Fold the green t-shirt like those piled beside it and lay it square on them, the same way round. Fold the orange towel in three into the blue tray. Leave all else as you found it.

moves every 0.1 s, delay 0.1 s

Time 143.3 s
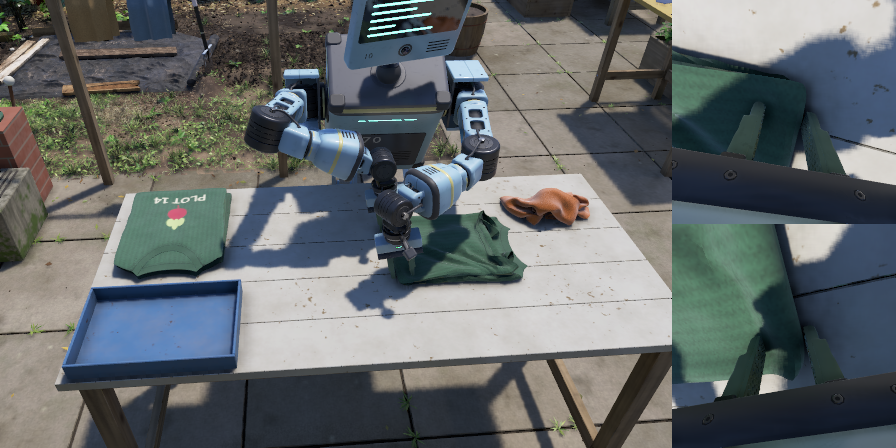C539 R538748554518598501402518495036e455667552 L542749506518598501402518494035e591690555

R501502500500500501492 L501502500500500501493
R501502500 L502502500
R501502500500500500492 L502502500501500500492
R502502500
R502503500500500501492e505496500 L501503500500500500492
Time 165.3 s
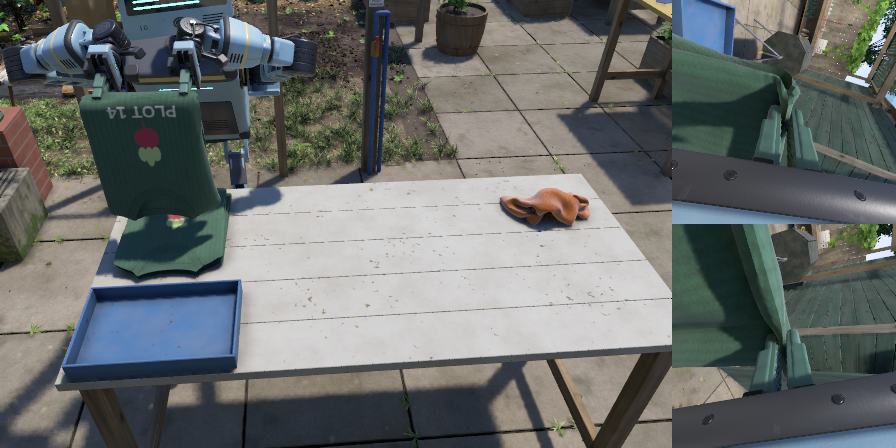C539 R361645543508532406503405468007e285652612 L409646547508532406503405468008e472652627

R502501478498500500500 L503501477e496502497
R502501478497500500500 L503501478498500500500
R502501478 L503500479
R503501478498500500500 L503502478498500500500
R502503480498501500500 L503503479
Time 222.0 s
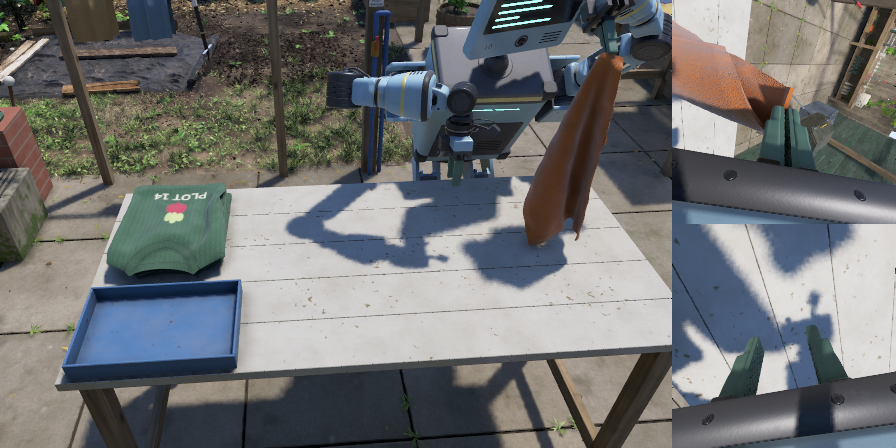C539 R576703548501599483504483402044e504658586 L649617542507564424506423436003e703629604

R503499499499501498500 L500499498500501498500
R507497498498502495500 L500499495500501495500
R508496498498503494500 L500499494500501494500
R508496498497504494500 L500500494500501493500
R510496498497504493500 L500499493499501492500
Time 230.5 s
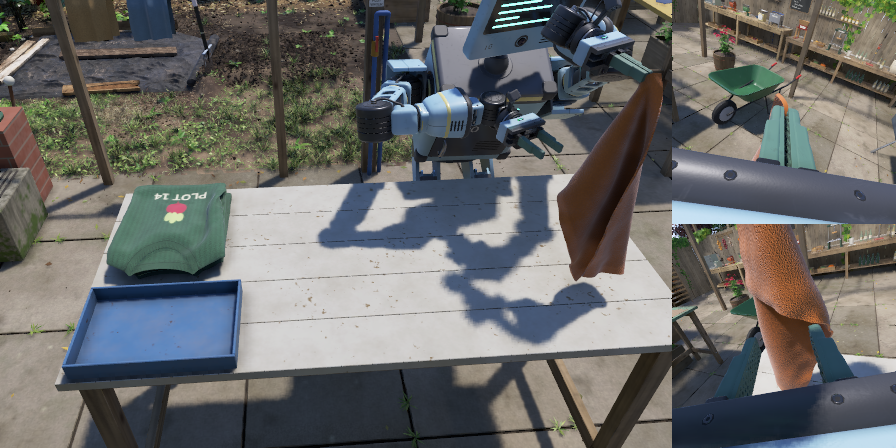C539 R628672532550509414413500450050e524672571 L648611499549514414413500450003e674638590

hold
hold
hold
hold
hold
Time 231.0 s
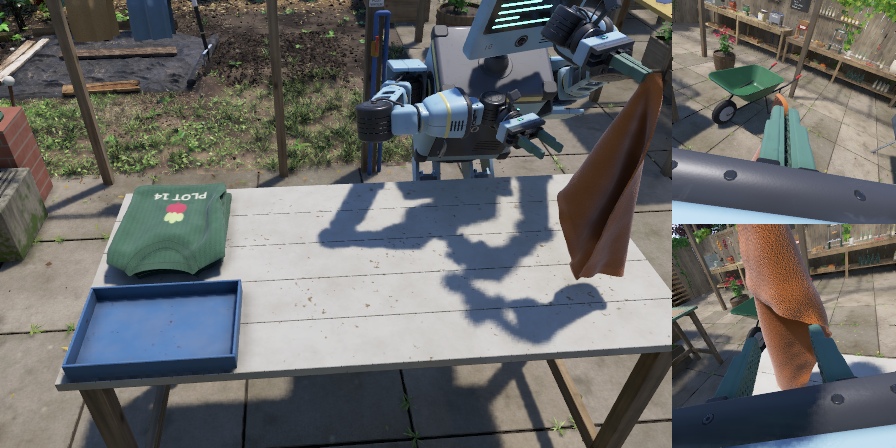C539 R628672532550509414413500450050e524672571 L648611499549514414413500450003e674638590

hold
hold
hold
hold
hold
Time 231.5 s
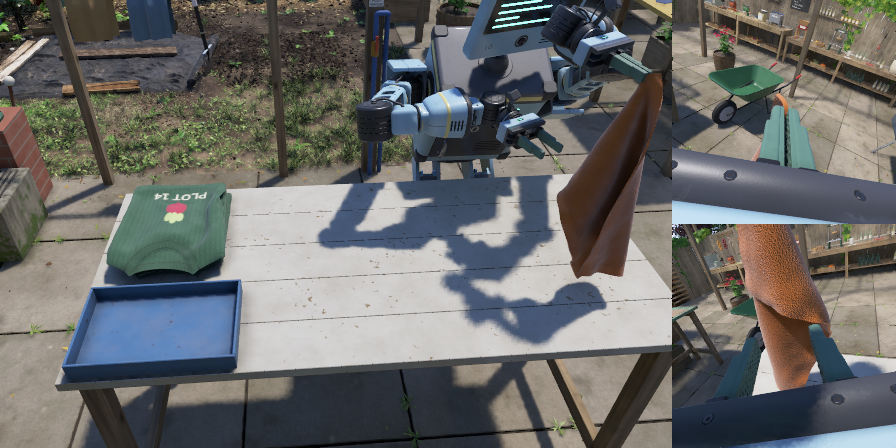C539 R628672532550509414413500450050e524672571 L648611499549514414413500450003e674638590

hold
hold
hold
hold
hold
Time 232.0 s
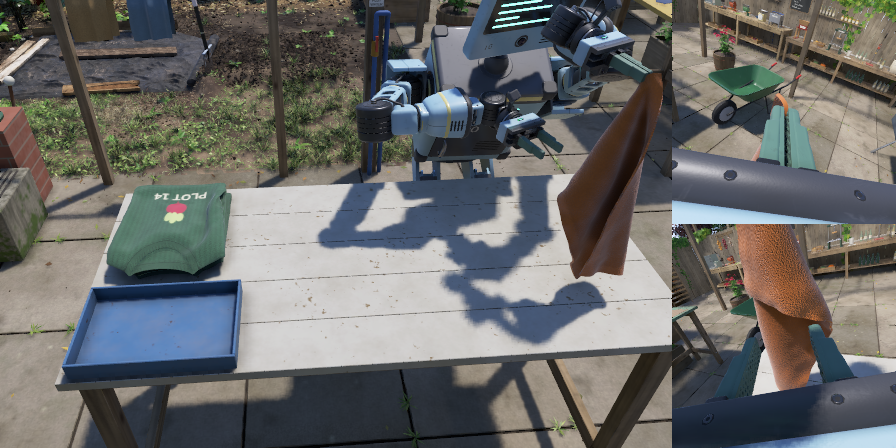C539 R628672532550509414413500450050e524672571 L648611499549514414413500450003e674638590

hold
hold
hold
hold
hold
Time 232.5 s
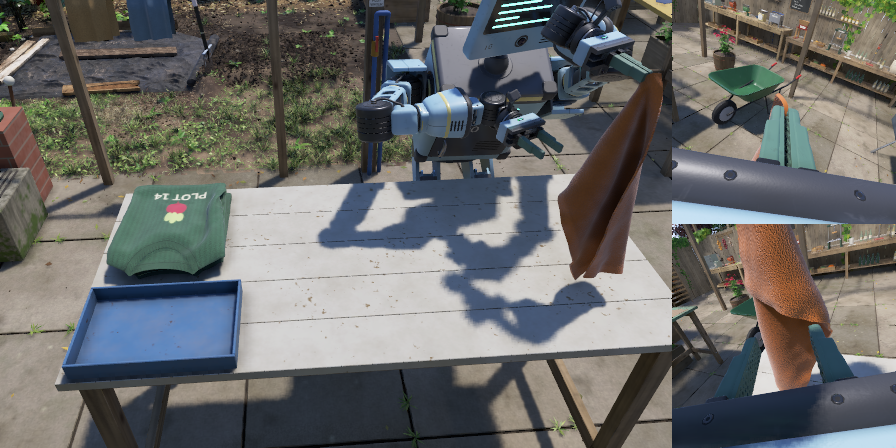C539 R628672532550509414413500450050e524672571 L648611499549514414413500450003e674638590

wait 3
R499500499
R496504497500498500500
R492508495500497500500
R488510493499496500500
R487510492499495500503
R486511491500494500500
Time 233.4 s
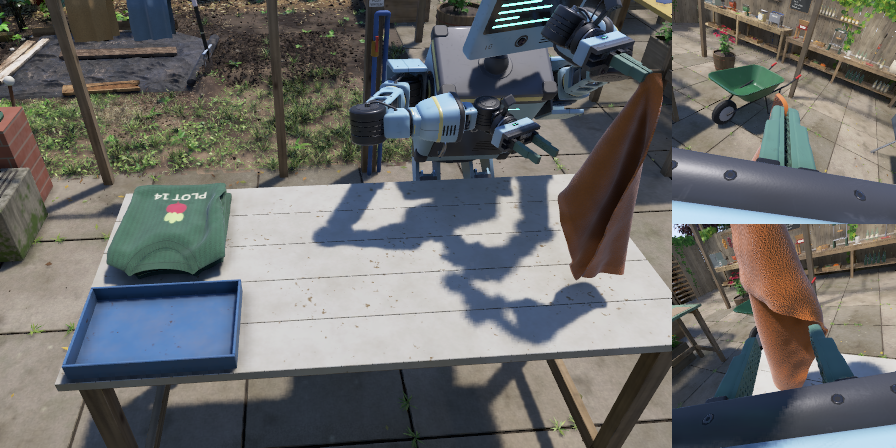C539 R624675530554508416416500446051e516677573 L648611499549514414413500450003e674638590

R486512491500494500500e478520509
R485514490500494500500e479532509
R484515489499494500500e479532511
R484515488499493499500e480525513
R486516488500493499503e481518513
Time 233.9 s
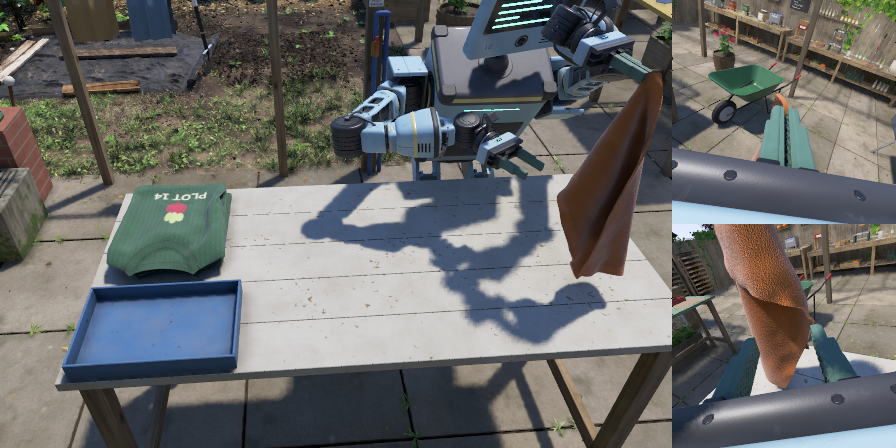C539 R616682525562508422422500437053e506688578 L648611499549514414413500450003e674638590

R487517488500493500500e484516512
R487516487499492500500e486517512
R488517487499492499500e489516511
R490517487500492499500e493513508 L500499500
R493517486500492500500e496509505
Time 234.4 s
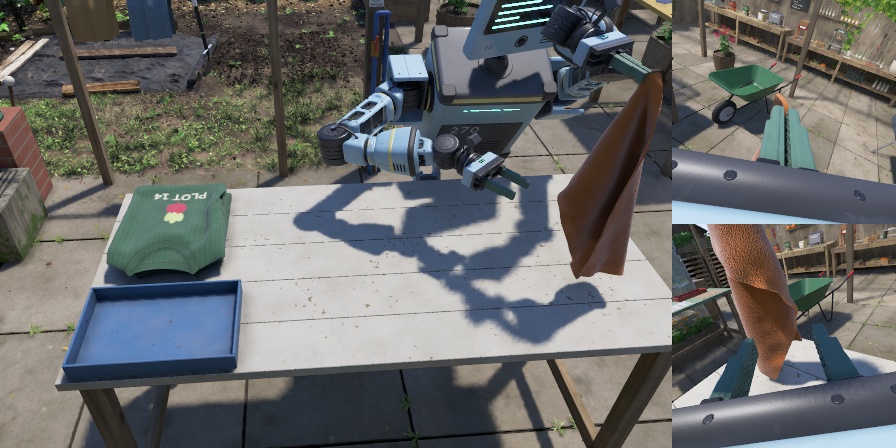C539 R609691518573506432432500427056e498698584 L648611499549514414413500450003e674638590

R496517486499492500503e498503502
R499517486499492500500e502500498
R501517486500493500500
R504516485500493499500
R506516485500493499500
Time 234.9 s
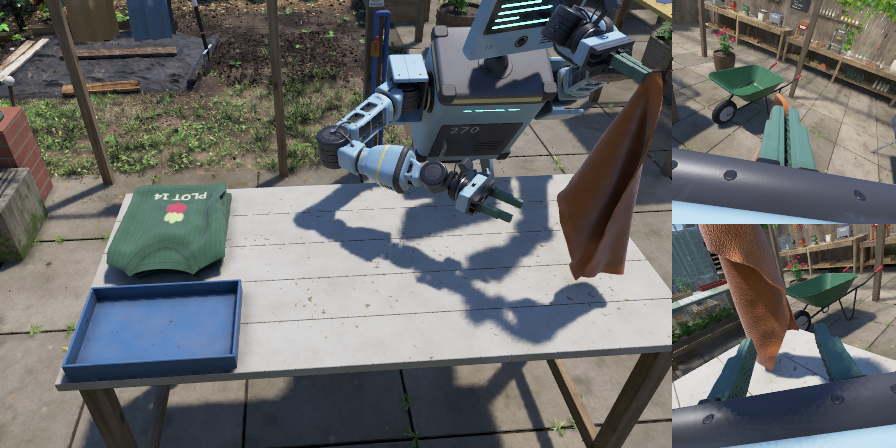C539 R607700510582505444443500418059e498699585 L648611499549514414413500450003e673639590

R508516485500494500500
R510515486500494500500
R511514486500494500500e521485485
R512514486500494500500e523486485
R513513486500494500500e524492486
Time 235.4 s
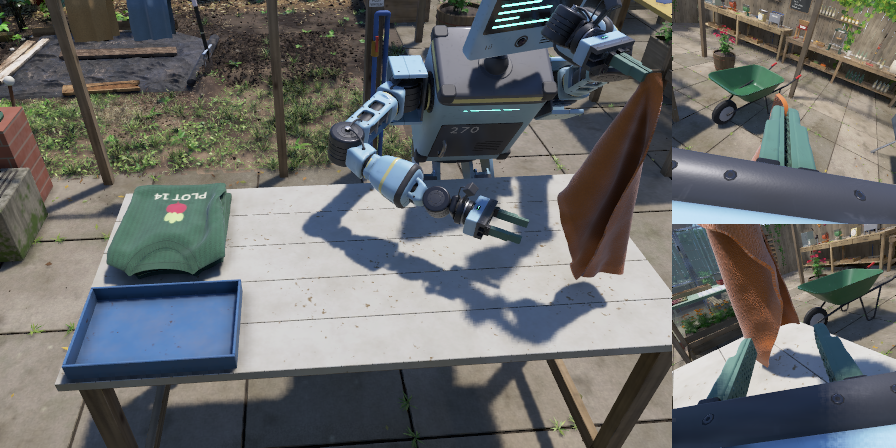C539 R612709502589504454454500411059e506692578 L648611499549514414413500450003e674638590

R513514487500494500503e524499487 L500501500500500500500
R513512488500495500500
R513512489500495500500
R512510489500495500500e526498490
R511510490500496500500e525499491
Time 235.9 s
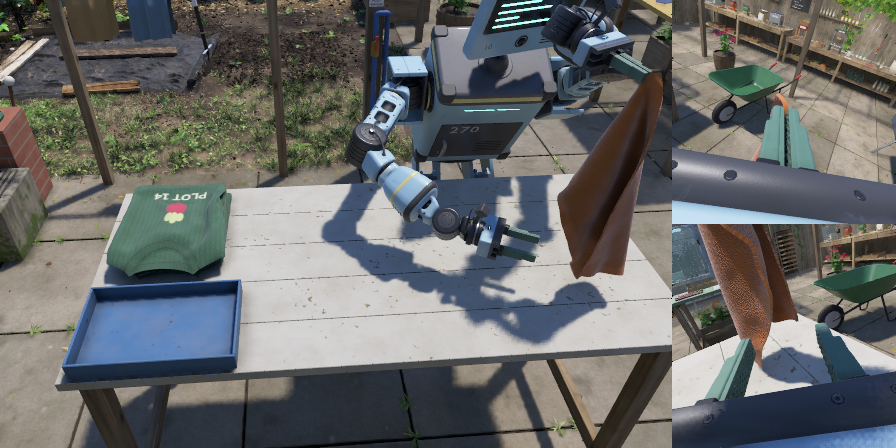C539 R619716495594504465465500406062e520691571 L648611499549514414413500450003e674638590

R510508491500497500500
R508508492500497500500
R505504495
hold
hold
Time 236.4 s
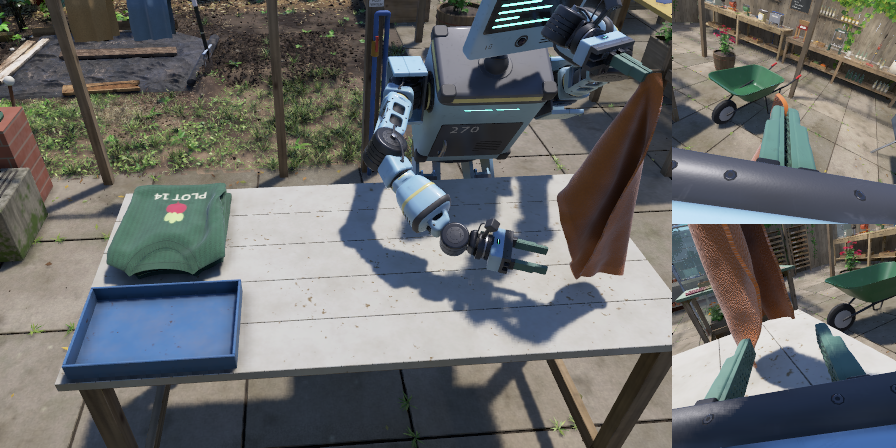C539 R624720490596504471471500404062e531692567 L648611499549514414413500450003e674638590

hold
hold
hold
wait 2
R505500499
R510499497500501500496
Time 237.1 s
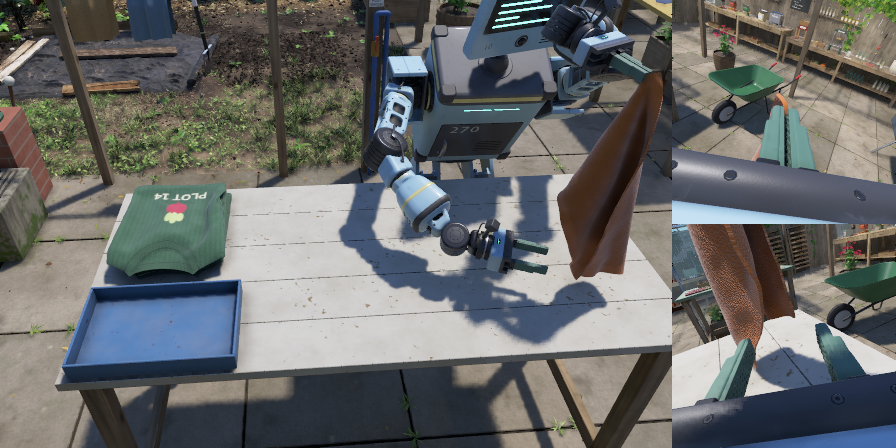C539 R624720490595503471471500404062e531692567 L648611499549514414413500450003e674638590

R514499496
R516499495500501500497
R517499494500502500500
R519499494500502500497
R520499494500502500500
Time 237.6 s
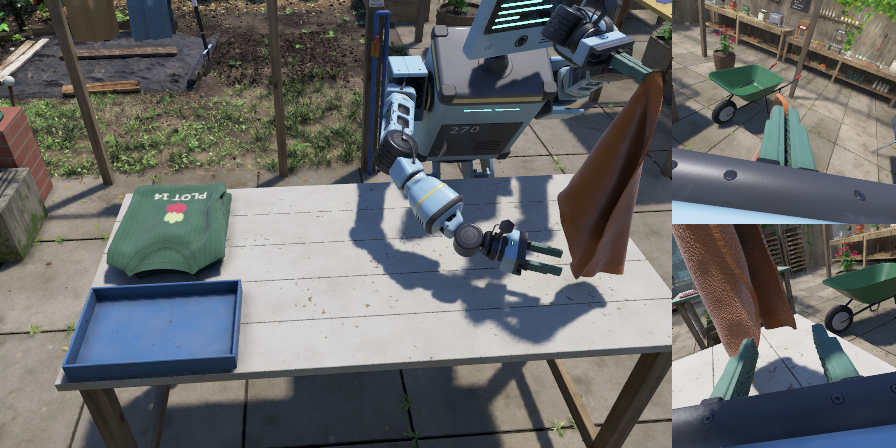C539 R632719488595503468468500405052e538693566 L648611499549514414413500450003e674638590

R520498493500502500497
R519498493500502500500
R519499494
R517499495500501500500
R516499495500502500496
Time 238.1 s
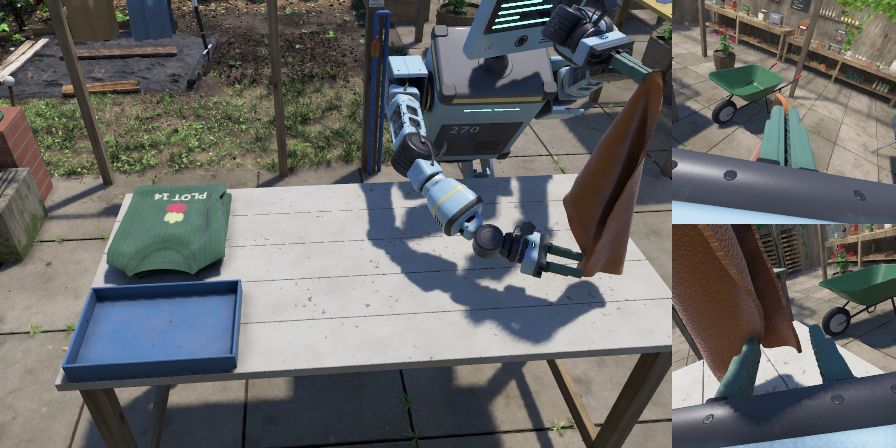C539 R643719484594503466466500406049e550694565 L648611499549514414413500450003e674638590

R514499495
R512499497500501500500
R506500498
R501500499
hold
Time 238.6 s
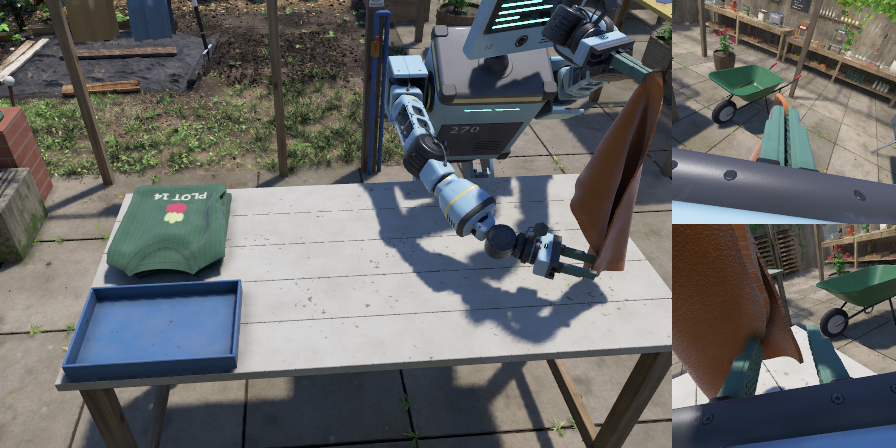C539 R649718482593504464464500407045e558695565 L648611499549514414413500450003e674638590

R500499500500500500491
hold
hold
hold
R500500500500500500491
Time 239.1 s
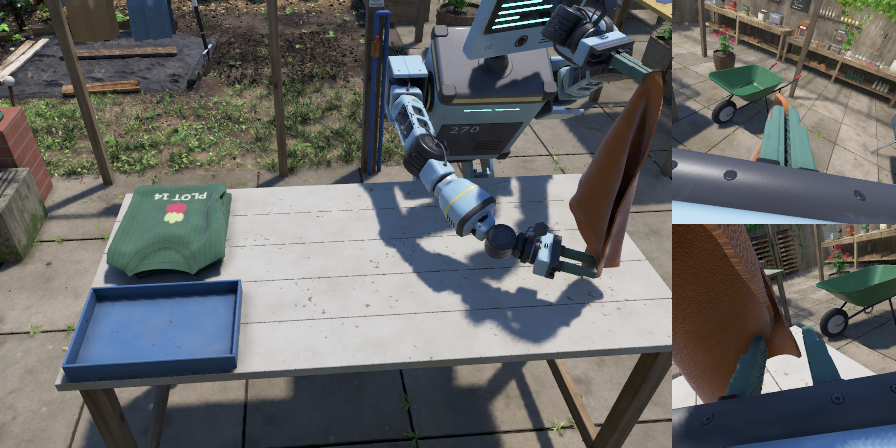C539 R649718482593504464464500407036e558695565 L648611499549514414413500450003e674638590

hold
R500500500500500500490
hold
hold
hold
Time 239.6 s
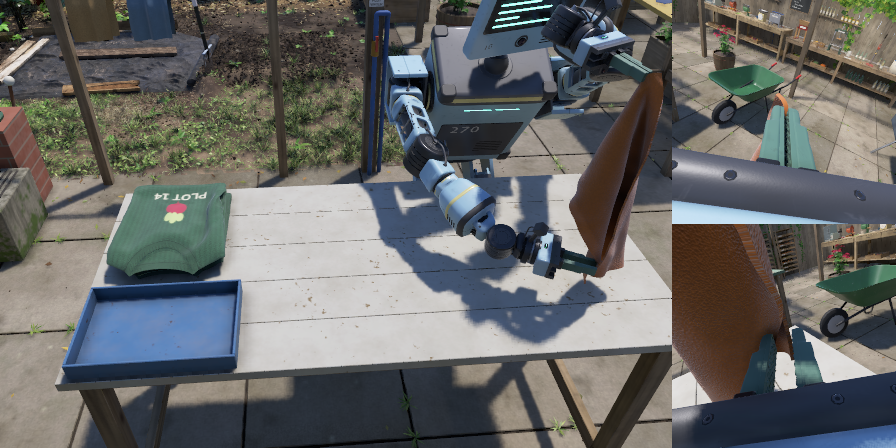C539 R649718482593504464464500407017e558695565 L648611499549514414413500450003e674638590

R500500500500500500491
hold
hold
hold
R500500500500500500495
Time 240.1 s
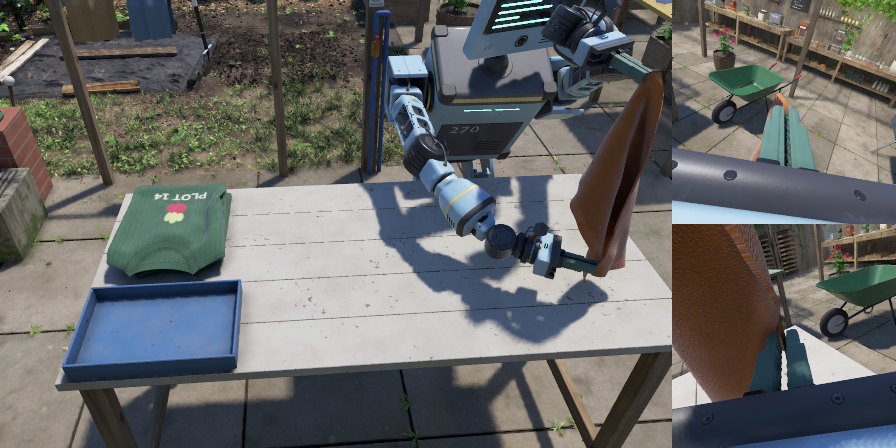C539 R649718482593504464464500407007e558695565 L648611499549514414413500450003e674638590

hold
hold
hold
hold
hold
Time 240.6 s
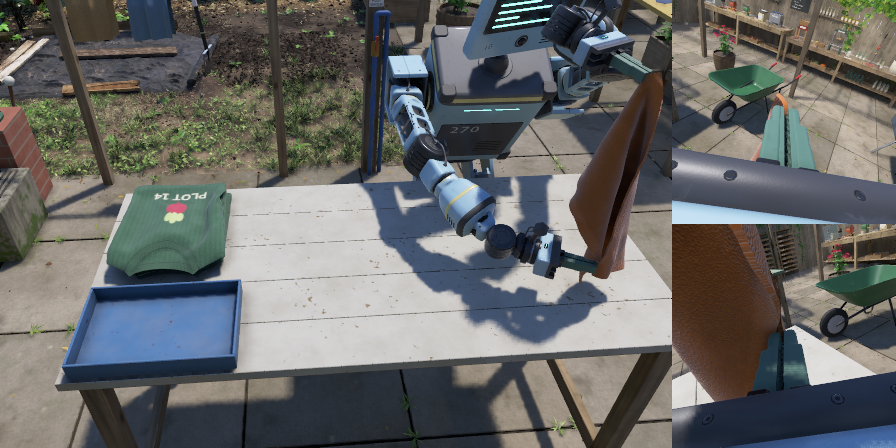C539 R649718482593504464464500407003e558695565 L648611499549514414413500450003e674638590

hold
hold
hold
hold
hold
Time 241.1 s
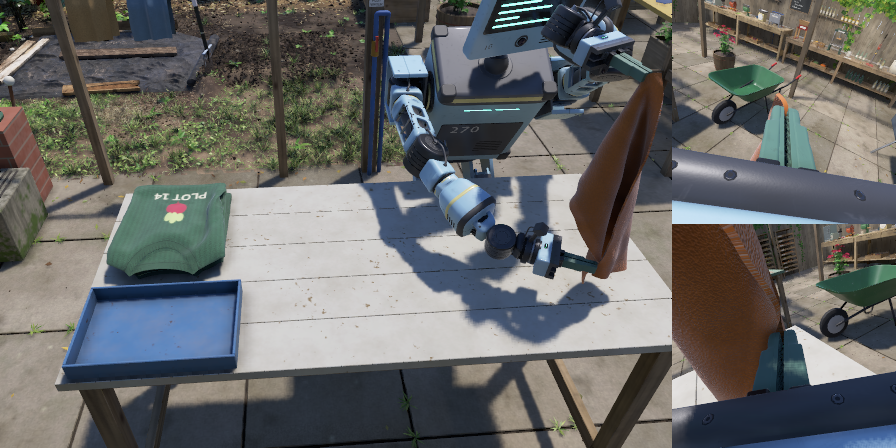C539 R649718482593504464464500407003e558695565 L648611499549514414413500450003e674638590

hold
hold
hold
hold
hold
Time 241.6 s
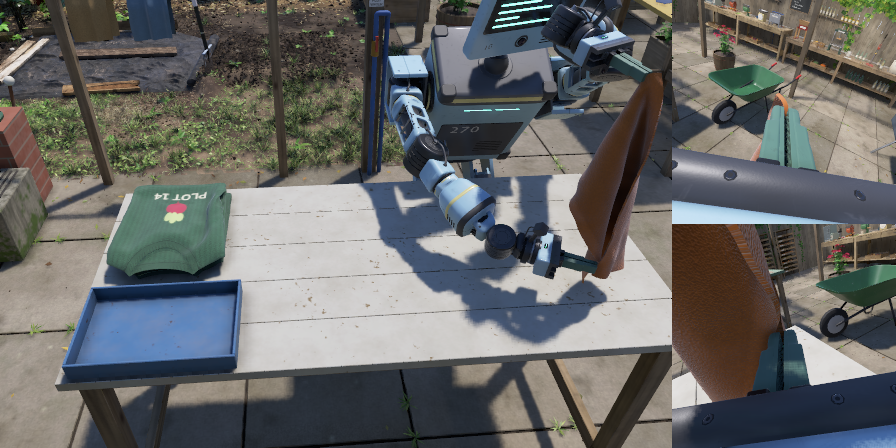C539 R649718482593504464464500407003e558695565 L648611499549514414413500450003e674638590

hold
hold
hold
hold
hold
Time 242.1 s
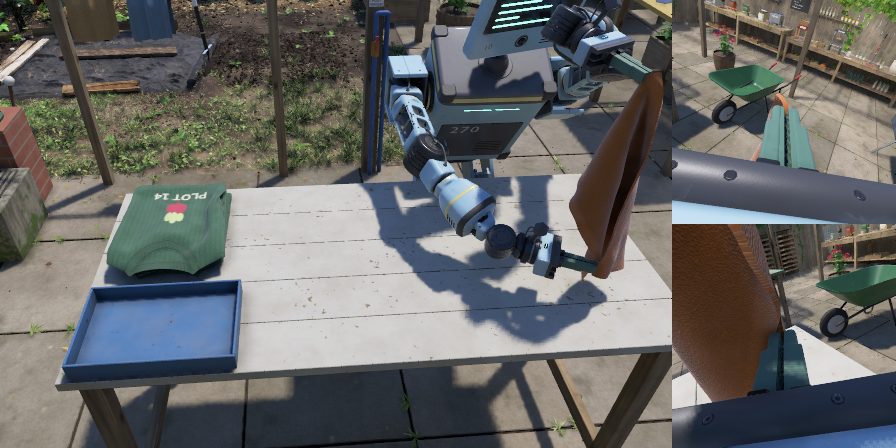C539 R649718482593504464464500407003e558695565 L648611499549514414413500450003e674638590

hold
hold
hold
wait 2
R494500500499501500500 L500500500498503499500
R487500500499502501500 L500500500496506497500e519506496
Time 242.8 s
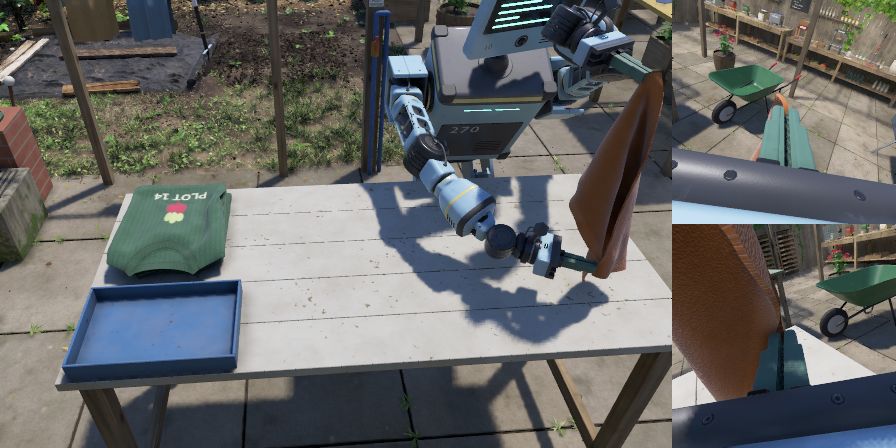C539 R649718482593504464464500407003e558695565 L648611499549513414413500451003e674638590

R483499500499502502500 L501500500495508496500e525511493
R482498500499502502500 L500500500494510496500
R481498499498503502500 L500499501493511496500
R480498500498504502500 L500500501492512497500
R479497500498504503500 L500501501492512497500
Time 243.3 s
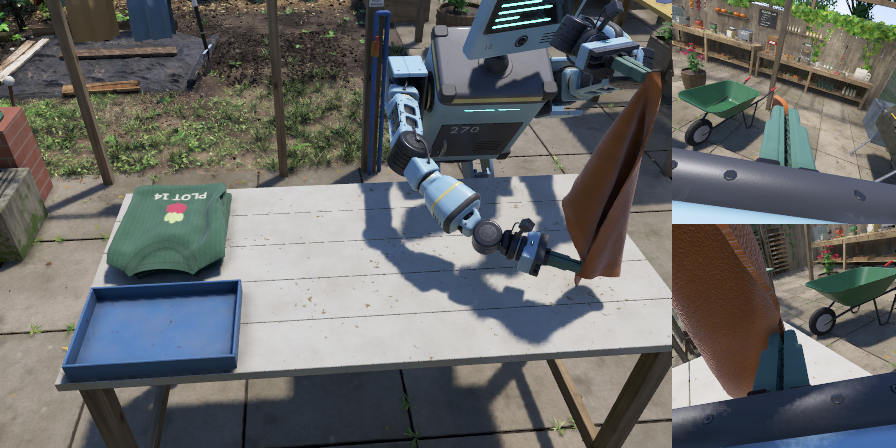C539 R639718482591505459459496409003e547693565 L648611499533500406406502467003e687643587

R478497500498504504500 L500502500492512498500
R477498500497504504500 L500501500492513499500
R476498500497505504500 L500502501493513499500
R475496499497505505500 L500502501493513499500
R475495500497505505500 L499503501492513500500
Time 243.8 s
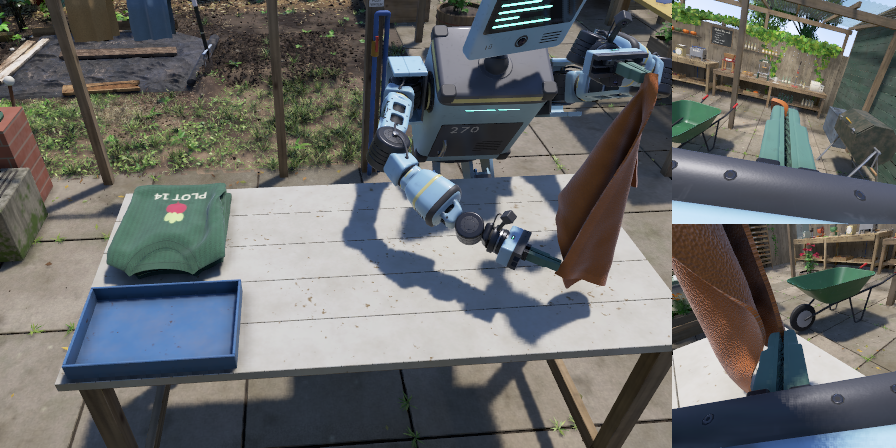C539 R626716482586510450451489413003e533691567 L648612500510486401401501490003e703649588

R474496500497506506500 L500503501492512500500
R474496500497506506500 L500504500493512500500
R473494500496506506500 L500504501494512500500
R473494501496506507500 L500505501494512499500
R473494501497506508500 L499505501494512499500
